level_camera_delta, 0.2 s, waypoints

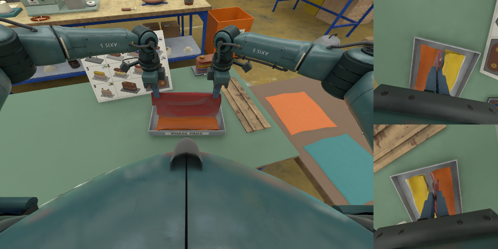R 119 408 437, 0 100 -3, 0 -3 -100, 7. L -123 408 437, 0 100 -3, 0 3 100, 2. Base. Head 0 55. Camera 1421, 0 82 57, 100 0 0

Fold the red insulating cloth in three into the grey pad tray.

R500510487498500500499 L500509487498500500501 B500500500 E501500
